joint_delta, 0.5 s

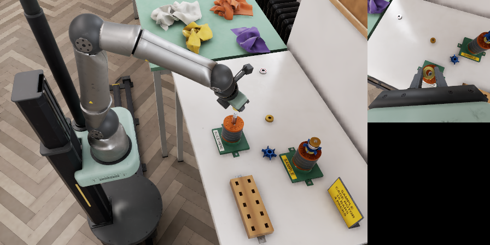R joints 26 2 6 113 29 46 118, 511 -85 206, 45 21 -87, 43 -90 0, 29. Torso joints 440. Base. Camera 176 -701 976, 14 60 -79, 97 -23 0

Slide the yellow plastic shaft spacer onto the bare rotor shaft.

R503505497517508482483471 B500500500
